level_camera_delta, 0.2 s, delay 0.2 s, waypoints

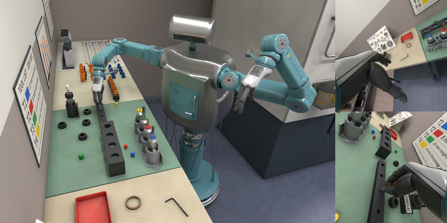R -348 673 1176, 0 100 0, -11 0 -99, 2, tips 15 38 124, 24 54 126, 7 55 125. L 297 423 767, 0 100 0, 65 0 76, 96, tips 15 12 123, 21 -106 124, 4 -106 125. Base. Camera 1604, 2 52 85, 100 -4 0

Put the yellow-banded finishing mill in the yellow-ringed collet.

R540444474499500500498t501504499i499498499m500497499 L500500500 B500500500
